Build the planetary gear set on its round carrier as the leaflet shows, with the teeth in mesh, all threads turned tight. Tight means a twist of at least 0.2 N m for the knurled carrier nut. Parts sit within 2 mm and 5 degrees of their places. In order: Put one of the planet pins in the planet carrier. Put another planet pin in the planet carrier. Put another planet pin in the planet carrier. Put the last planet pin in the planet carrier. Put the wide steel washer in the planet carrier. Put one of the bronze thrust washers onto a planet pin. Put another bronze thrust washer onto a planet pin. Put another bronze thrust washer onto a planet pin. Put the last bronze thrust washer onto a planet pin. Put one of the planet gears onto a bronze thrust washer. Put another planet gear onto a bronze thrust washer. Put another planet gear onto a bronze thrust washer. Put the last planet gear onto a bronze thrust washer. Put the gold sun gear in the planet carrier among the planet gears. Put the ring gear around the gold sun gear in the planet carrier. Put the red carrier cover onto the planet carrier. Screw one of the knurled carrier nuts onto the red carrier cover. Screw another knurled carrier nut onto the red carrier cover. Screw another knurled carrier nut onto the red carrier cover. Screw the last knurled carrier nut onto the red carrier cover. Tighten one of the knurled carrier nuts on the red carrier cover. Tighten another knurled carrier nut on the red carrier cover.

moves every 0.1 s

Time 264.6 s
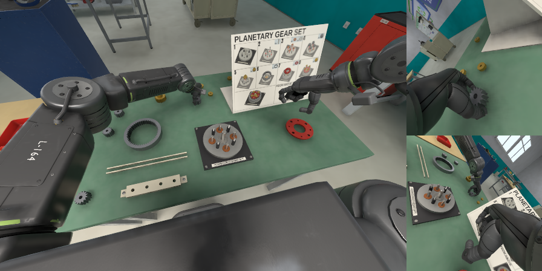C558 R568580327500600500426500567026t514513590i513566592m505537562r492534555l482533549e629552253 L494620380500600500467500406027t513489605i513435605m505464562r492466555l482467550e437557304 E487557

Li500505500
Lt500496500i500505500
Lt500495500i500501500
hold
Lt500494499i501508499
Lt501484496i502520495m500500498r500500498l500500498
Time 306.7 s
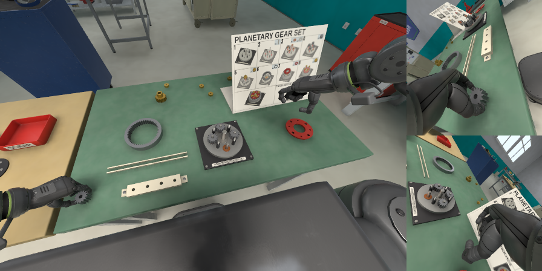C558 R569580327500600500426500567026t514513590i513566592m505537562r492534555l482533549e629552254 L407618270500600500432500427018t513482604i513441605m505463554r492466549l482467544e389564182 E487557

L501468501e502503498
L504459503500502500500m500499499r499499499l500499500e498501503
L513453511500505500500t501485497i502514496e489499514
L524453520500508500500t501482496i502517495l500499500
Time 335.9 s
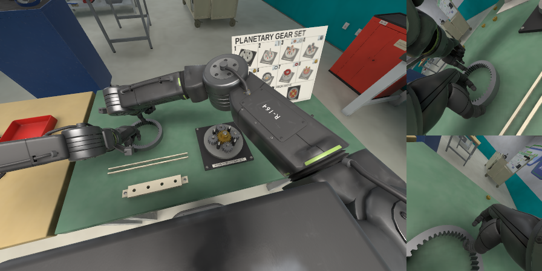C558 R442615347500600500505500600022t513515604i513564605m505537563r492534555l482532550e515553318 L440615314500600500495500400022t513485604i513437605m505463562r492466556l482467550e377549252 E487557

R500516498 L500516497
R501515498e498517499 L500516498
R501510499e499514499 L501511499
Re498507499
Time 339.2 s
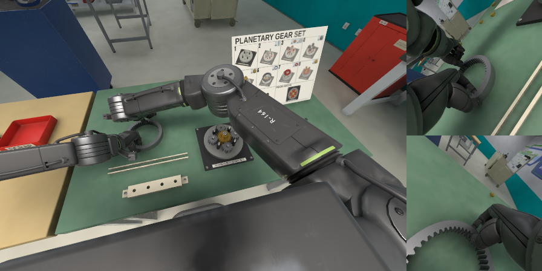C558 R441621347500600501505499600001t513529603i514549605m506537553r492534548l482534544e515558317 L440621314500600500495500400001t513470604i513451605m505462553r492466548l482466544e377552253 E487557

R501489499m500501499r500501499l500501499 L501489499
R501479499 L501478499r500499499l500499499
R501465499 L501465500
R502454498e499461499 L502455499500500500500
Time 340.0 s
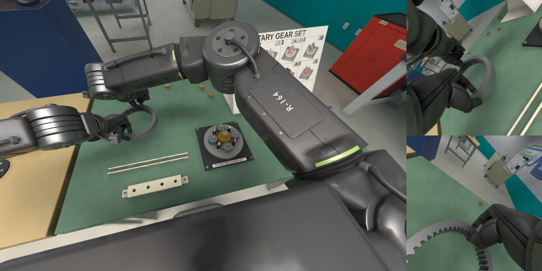C558 R441598347500600500505500600002t513529604i514549605m506538552r491536547l482535543e516539316 L440598314500600500495500400001t513470604i513452605m505462553r491464547l482465542e377543248 E487557

R501479499 L502479499
L501489500
hold
hold
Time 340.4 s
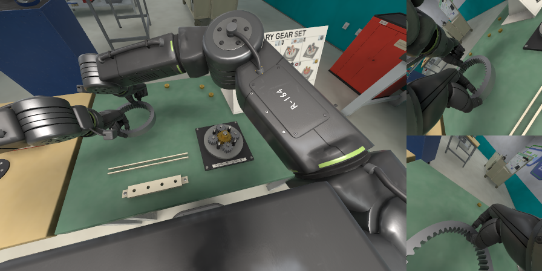C558 R441595347500600500505500600002t513529604i514549605m506538552r491536547l482535543e516536315 L440595314500600500495500400001t513470604i513452605m505462553r491464547l482465542e377541247 E487557

R502497498 L502497499
B500500499
B500503492
B500508480
B501513465
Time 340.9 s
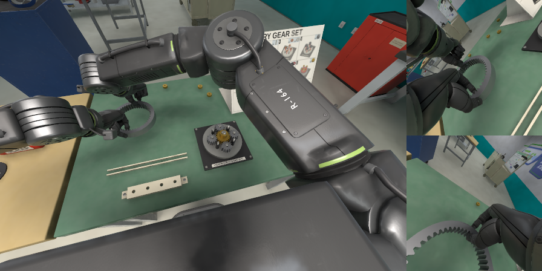C558 R441595347500600500505500600002t513529604i514549605m506538552r491536547l482535543e515536315 L440595314500600500495500400001t513470604i513452605m505462553r491464547l482465542e376541247 E487557

B502517452
B502521441
B502524432
B503526427
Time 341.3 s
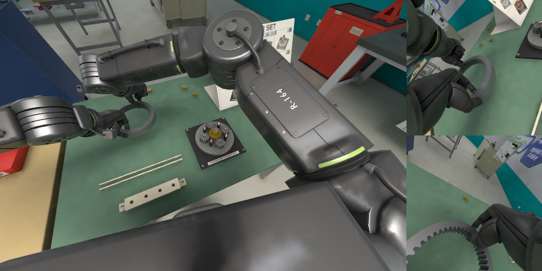C558 R441595347500600500505500600002t513529604i514549605m506538552r491536547l482535543e516536315 L440595314500600500495500400001t513470604i513452605m505462553r491464547l482465542e377541247 E487557

B503526426
B503526429
B502524434
B502521441
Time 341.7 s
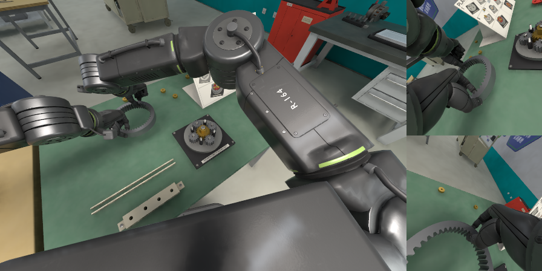C558 R441595347500600500505500600002t513529604i514549605m506538552r491536547l482535543e516536315 L440595314500600500495500400001t513470604i513452605m505462553r491464547l482465542e377541247 E487557

B501517451
B501512465
B501507480
hold
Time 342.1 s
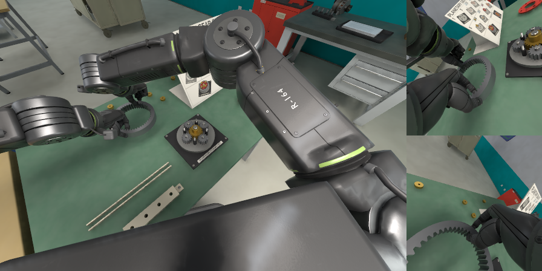C558 R442595347500600500505500600002t513529604i514549605m506538552r491536547l482535543e516536315 L440595314500600500495500400001t513470604i513452605m505462553r491464547l482465542e377541247 E487557

hold
hold
hold
hold
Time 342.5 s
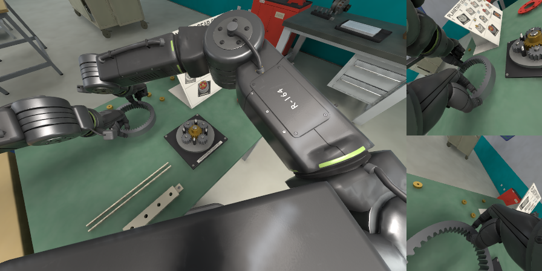C558 R441595347500600500505500600002t513529604i514549605m506538552r491536547l482535543e516536315 L440595314500600500495500400001t513470604i513452605m505462553r491464547l482465542e377541247 E487557

R510497498500499500500 L511498499500498500500
R519497497500497500500 L522497498500497500500
R531497497500495500500 L536497497500495500500
R539497497500494500500e537489513 L545497497500494500500e526479549
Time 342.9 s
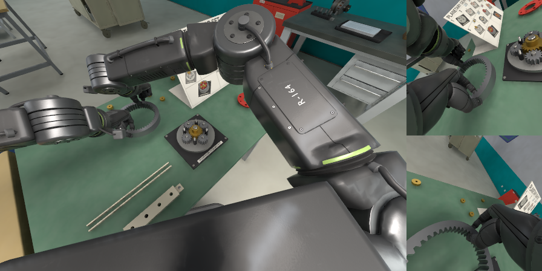C558 R447595347500600500502500600002t513529604i514549605m506538552r491536547l482535543e522534318 L446595313500600500498500400001t513470604i513452605m505462553r491464547l482465542e380539254 E488557

R542497496500494500500e539480508 L551498496500494500500e536469555
R543497495500494500500e537471502 L552498496500494500500e546461554
R543497494499493500500e536470498 L551498495500493500500e554458550
R544497495499493500500e538477499 L550497496500493500500e561458544
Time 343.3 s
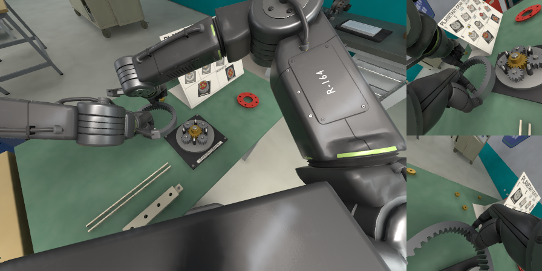C558 R461595345500600501494499600002t513529603i514549605m506538552r491536547l482535543e535526319 L463595312500600500506500400001t513470604i513452605m505462553r491464547l482465542e394527272 E487557

R544497495499494500500e541485501 L550497496500493500500e567459537
R544497495499494499500e542491501 L550498497500493501500e571461530
R543497495500494499500e543494500 L550498497500493500500e574465521
R542498495500493500500e544496499 L550498497500493500500e570474516
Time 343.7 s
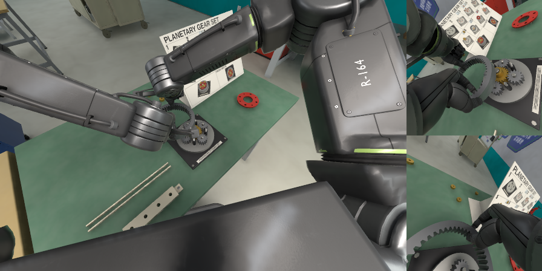C558 R476595344500600500486500599002t513529603i514549605m506538552r491536547l482535543e550521320 L480595311500600500514500401001t513470604i513452605m505462553r491464547l482465542e418513284 E487557

R540500495500493500500e542499498 L548500497500494500500e564483513
R536503495499494500500e540506499 L543503497500494500500e560488509
R526509496499496499500e528512502 L531509497e546496507
R516515497e515514504 L518515498e530505507
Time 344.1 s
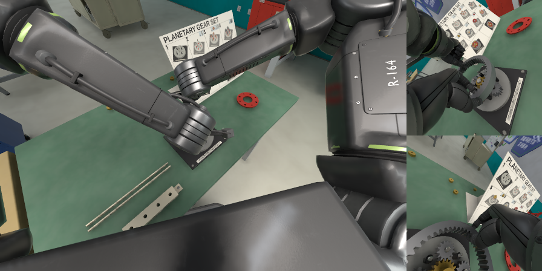C558 R488597343499600500479500598002t513529604i514549605m506538552r491536547l482535543e563523320 L495597311499600500521500402001t513470604i513452605m505462553r491464547l482465542e439508288 E488557

R507519498e504514505 L507519499
R501518498e498512505 L501518499e505518512
R499511498500500500500e496507503 L499511499
R499504498
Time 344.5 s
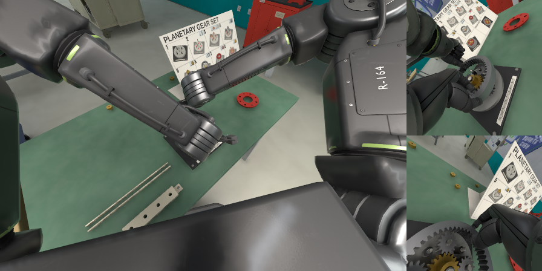C558 R490603343500600500478500598002t513529604i514549605m506538552r491536547l482535543e564527321 L497603310500600500522500402001t513470604i513452605m505462553r491464547l482465542e444512292 E487557

hold
hold
hold
R499498498 L499499499
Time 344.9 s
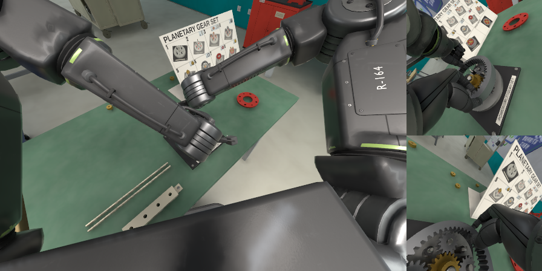C558 R490604343500600500478500598002t513529604i514549605m506538552r491536547l482535543e564527321 L497603311500600500521500402001t513470604i513452605m505462553r491464547l482465542e443513292 E487557

R498499498501500499500 L498501498501499499500
R498501497 L497502497
R497502497501500498500 L497504497501500498500
R498503497 L498504498501500499500
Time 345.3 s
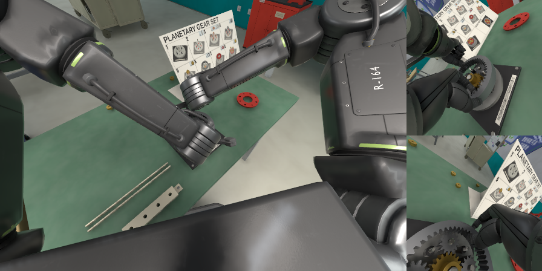C558 R490605343501600501478499598002t513529604i514549605m506538552r491536547l482535543e563527321 L497605310501600501522501402001t513470604i513452605m505462553r491464547l482465542e443514293 E487557

R498503498501500499500 L498505498501500499500
R499504498 L499505499e498510505
R500504498 L500505499e497512506
R500505498 L500505499
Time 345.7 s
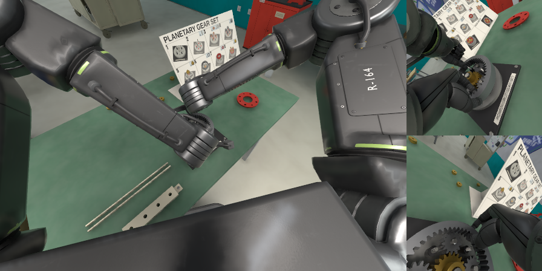C558 R489607343502600502478499598002t513529604i514549605m506538552r491536547l482535543e561528322 L497607310502600502522501402001t513470604i513452605m505462553r491464547l482465542e443517294 E487557

R500505498 L499505499
R500504498 L499505498e497511505
R500504498 L500505499e497511505
R499504498 L500505499e497512505
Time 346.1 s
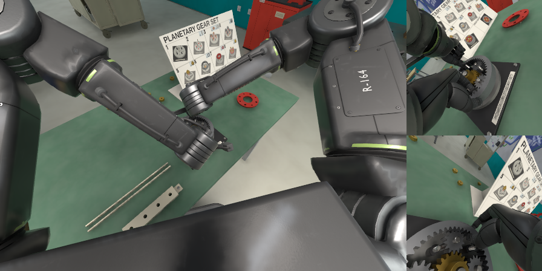C558 R489610343502600502478499598002t513529604i514549605m506538552r491536547l482535543e561530323 L497610310502600502522501402001t513470604i513452605m505462553r491464547l482465542e442520296 E487557

R499503498 Le498508503
R500501498 L499501499
hold
hold
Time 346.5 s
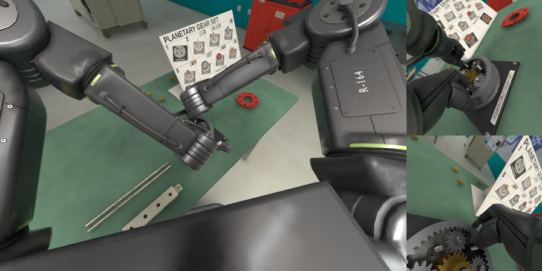C558 R489611343502600502478499598002t513529603i514549605m506538552r491536547l482535543e561531323 L497611310502600502522501402001t513470604i513452605m505462553r491464547l482465542e442522297 E487557

hold
R500499498t504527487i506470483 L500500499t503478491i504519491
Rt502519492i504479490m500499502r500500501l501499502 Lt501493498i501506498
Rt501505498i501494497m500497505r500498505l501497503 Lt500501500i500499500
Rt500496501i500505500m500500506r501497506l500499505 Lt500501500i500498500
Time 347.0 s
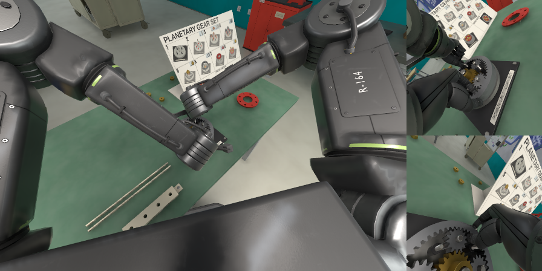C558 R489611343502600502478499598002t513528604i513550605m506537554r491535548l482534544e561531323 L497611310502600502522502402003t513472605i513450605m505463552r491464547l482465542e442522297 E487557

Rt500495501i499505500m500500505r500499507l500499503 Lt500501500i500499500
Ri499505500m500500503r500500504l500500502 Lt500501499i500499499
Rt500497500m500500502r500501503l500500501 Lt501502499i500498499
Ri500501500m500500502r500500501l500500501
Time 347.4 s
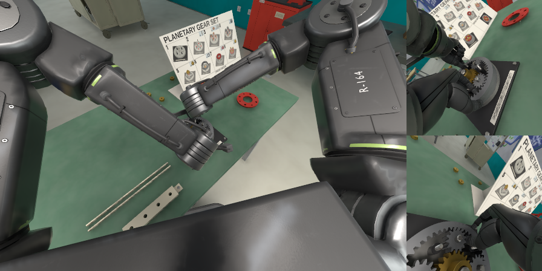C558 R489611343502600502478499598009t512524604i512555605m506536559r492534555l482533548e561531323 L497611311502600502522501402006t513474604i513447605m505462552r491464547l482465542e442522297 E487557

Rr500500501l500500501 Lt500501500
Ri500499500m500500502l500500501 Li500501500
Rl500500501
hold
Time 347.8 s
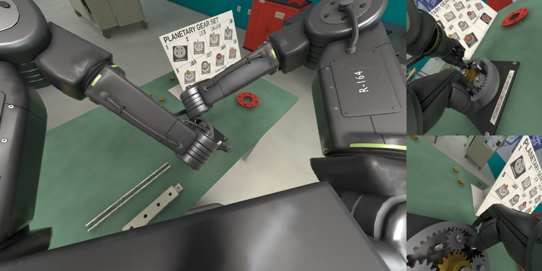C558 R489611343502600502478499598009t512524604i513555605m506537562r492534556l482533549e561531323 L497611310502600502522501402008t513475604i513447604m505462552r491464547l482465542e442522297 E487557

hold
Rl501500501
Rt500499501
hold
hold
Rl500499500
Rt501499500
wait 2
Lm500499501
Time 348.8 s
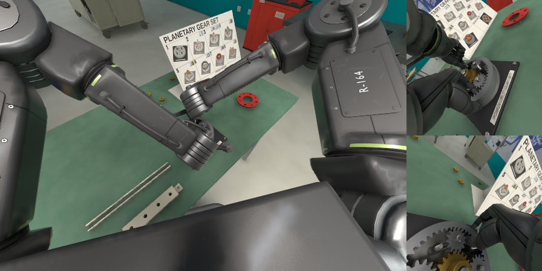C558 R489611343502600502478499598009t513524605i513555605m506537562r492534556l482532550e561531323 L497611310502600502522501402008t513475604i513447604m505462552r491464547l482465542e442522297 E487557

R498500499 L498500499
hold
Lm500500501
hold
R499499498
Li500501501
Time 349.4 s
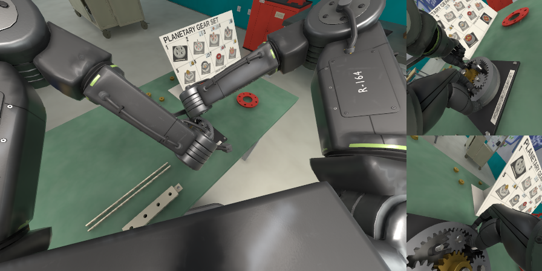C558 R489611343502600502478499598009t512524605i513555605m506537562r492534556l482532550e560531324 L496611310502600502522501402008t513475604i513447604m505462553r491464547l482465542e442522297 E487557

Rt501499500
Li500502500
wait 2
R499491499
R499481499
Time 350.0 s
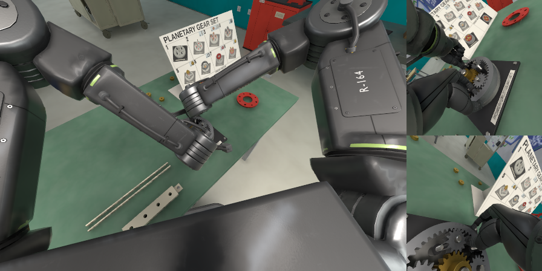C558 R489610343502600502478499598009t512524604i513555605m506537562r492534556l482532550e560531323 L496611310502600502522502402007t513475604i513448605m505463553r491464547l482465542e442522297 E487557

R500472499e505483493
R502469500t500497500i500503500e509480491 L499499498e501497498
R515471506t500492500i500509500e521484490 L499491498e503486493
R530477512t500488500i500512500e536490488 L500482499m500499500e504475487
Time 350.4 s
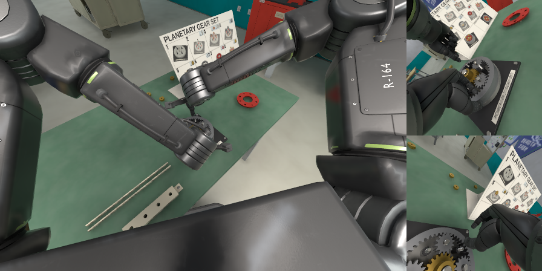C558 R492599344502600502478499598017t513519605i513560605m506537562r492534556l482532550e564524320 L496610310502600502522501402008t513475604i513448605m505462553r491464547l482465542e443520296 E487557

R545486518499500501500t500490500i500510500e549498486 L500473499i500502499e499471484
R553493521e554505484 L500467499t500501500i500500499m500501501r500501501l500500501
R556498524499500501500 L497460499500501500500i500498500m500500503l501502502
R557499525e557521480 L491454501500502500500m500501504r500500504l500501504
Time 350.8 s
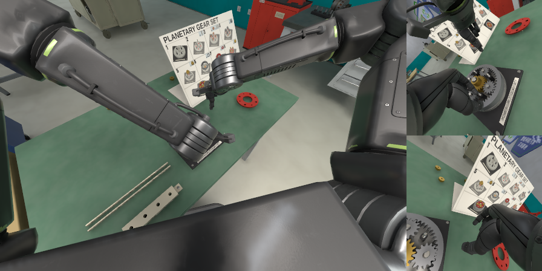C558 R510597352500600500478500597028t513511605i513567605m506537562r492534556l482532550e582525315 L495598310502600502521501402008t513476604i513448604m506462555r491465548l482466544e440510290 E487557

R557500524e554525478 L479451502500506500500i500498501m500502504r500501504l501502504
R557500524500500500500e551530476 L467453504499509501500m500501505r500501506l500501505
R557500524 L455462505499513501500i500499501m500499503
R557500524 L446473506499514501500t500504500i499496500m500499503r500500504
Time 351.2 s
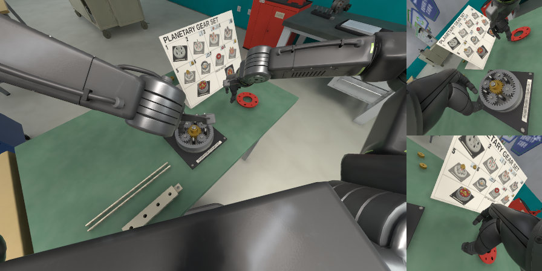C558 R530597361499600500477500597029t513511605i513567605m506537562r492534556l482532550e601535307 L484582312501600501510501400009t513476604i513445605m506463559r491466554l482468549e422503279 E487557

R557500524 L441485506499516501500t500509501i499490500r500500502
R557501524 L438493506500516502500t500510501i500489500m500500502l501500501e431523455
R555509523e521520481 L437497504500516502500i500492500e436528451
R551520521 L437499501500515501500t500504500m500500502e442533447
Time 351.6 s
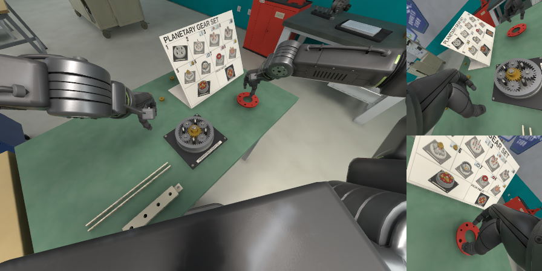C558 R550599370499600500477500597029t513511605i513567605m506537562r492534556l482532550e611541298 L462580315500600500490500400024t513486605i513435605m506463562r491466555l482468550e396511263 E487557

R538534515 L438499495500514501500e445545444
R524543509 L438500490500512501500e451554442
R511541503 L439500484500511501500
R503531501 L440500478500510500500
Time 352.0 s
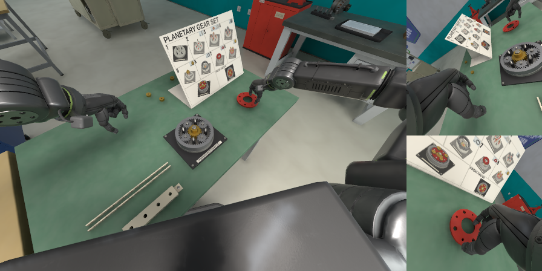C558 R559613374500600500477500597029t513511605i513567605m506537562r492534556l482532550e613547296 L441579311500600501475501403025t513487605i513434605m506463563r491466555l482468550e378528242 E487557

R500518499 L442500473500509501500
L444500470499507501500
L445500468499506501500
L446500467499505501500
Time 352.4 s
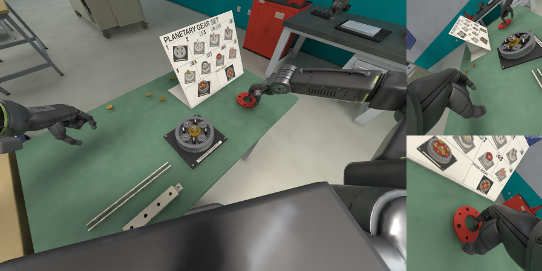C558 R559616374500600500477500597029t513511605i513567605m506537562r492534556l482532550e613548298 L421580301501600501467501406025t513487605i513434605m506463563r491466555l482468550e373550220 E487557

L448500468499505501500e509544456
L452500469499504501500e512531462
Re501503500 L462501475499503501500e510518470
L473502482499502501500e507507479
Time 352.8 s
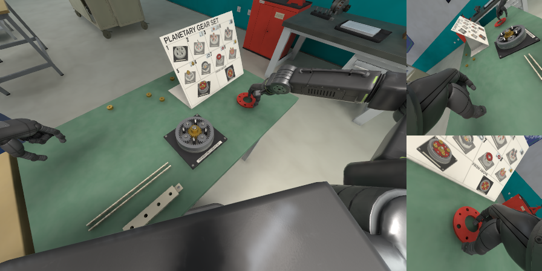C558 R559616374500600500478500597029t513511605i513567605m506537562r492534556l482532550e613548298 L405580291501600501462501407025t513487605i513434605m506463563r491466555l482468550e377564204 E487557

L485502490
hold
hold
hold
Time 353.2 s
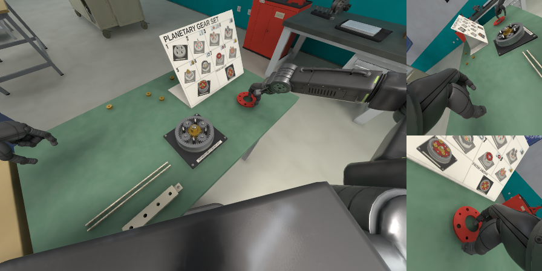C558 R559616374500600500478500597029t513511605i513567605m506537562r492534556l482532550e613549298 L402580290500600500462500408025t513487605i513434605m506463563r491466555l482468550e378564201 E487557

R501506499
R501511499
R501515499
R501514500
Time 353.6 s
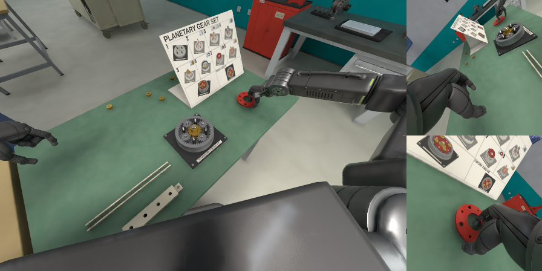C558 R559620374500600500478500597029t513511605i513567605m506537562r492534556l482532550e613550298 L402580290500600500462500408025t513487605i513434605m506463563r491466555l482468550e378564202 E487557

R500510499
R500504499
hold
Rt500504500i500497500
Rt500506500i500495500
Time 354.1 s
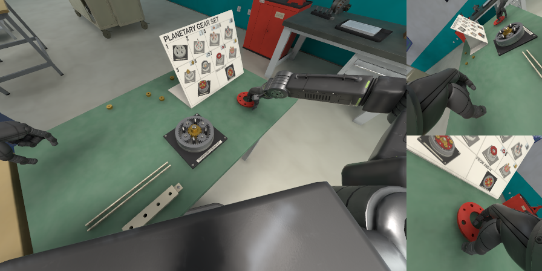C558 R559621374500600500478500597028t513511605i513567605m506537562r492534556l482532550e612551299 L402580290500600500462500408025t513487605i513434605m506463563r491466555l482468550e378564202 E487557

Ri500495500
Rt500505500i500495500
Rt500504500i500495500
Rt500504500i500495500
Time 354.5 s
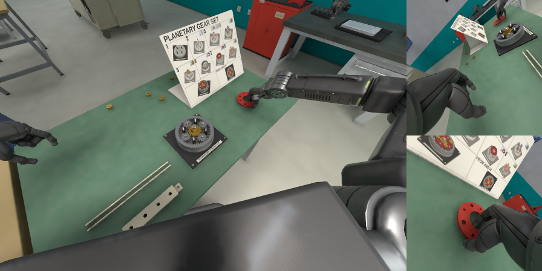C558 R559621374500600500478500597018t513518605i513561605m506537562r492534556l482532550e612551299 L402580290500600500462500408025t513487605i513434605m506463563r491466555l482468550e378564202 E487557

Rt500504500i500495500
Rt499500500i500497500
Rt500507498i501493498r500500499
Rt501514496i502486496m500500497r500500497l500501498
Rt502520494i503481494l501500498
hold
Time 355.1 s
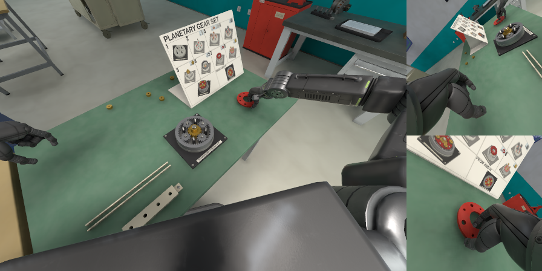C558 R559621374500600500478500597014t513520604i513557605m506537559r492534553l482533548e612551299 L402580290500600500462500408025t513487605i513434605m506463563r491466555l482468550e378564202 E487557

Rt502519494m500500497r500500498l501500498
Rr500500498
Rt502519495m500500497r500500498l500500498
hold
R500498499i502481494m500500497r500500498l500500498
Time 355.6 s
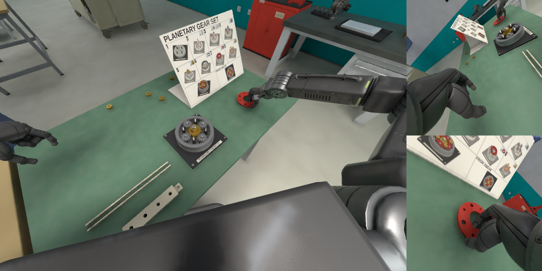C558 R559621374500600500478500597014t513521604i513557605m506537556r492534551l482533546e612551299 L402580290500600500462500408025t513487605i513434605m506463563r491466555l482468550e378564202 E487557

R500490499
R500480499e501491498
R500469499m500501498r500501498l500501499
R497462497500498500500
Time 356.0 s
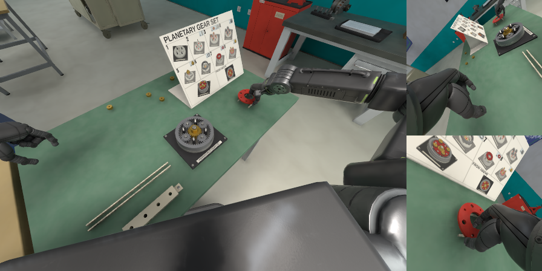C558 R559615374500600500477500597014t513521604i513557605m506537553r492534549l482533544e613549298 L402581290500600500462500408025t513487605i513434605m506463563r491466555l482468550e378564201 E487557

R489457490500493500500
R480456482500487500500
R472464475500483500500
R468476471500480500500r500501499l500501499
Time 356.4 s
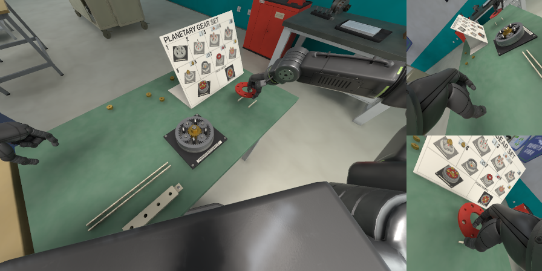C558 R552601368500600500463500593014t513521604i512557605m506538552r492534548l482534544e615546295 L402581290500600500462500408025t513487605i513434605m506463563r491466555l482468550e378564201 E487557

R465487470500478500500
R465494470500478500500
R464497469499478500500e496494505
R464499469499478500500e493494508
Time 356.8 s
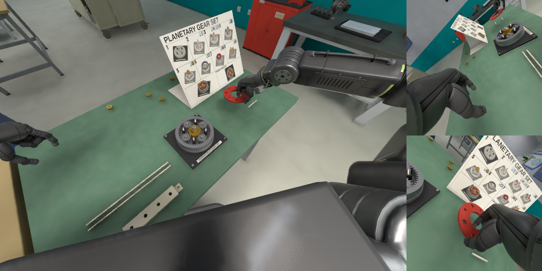C558 R540599357501600500440500580014t513521604i512557605m506538552r492535547l482535543e615545295 L402581290500600500462500408025t513487605i513434605m506463563r491466555l482468550e378564201 E487557

R464499469500477501500e493494508
R464500469500477501500
R464500468500477501500
R465500468500478500500
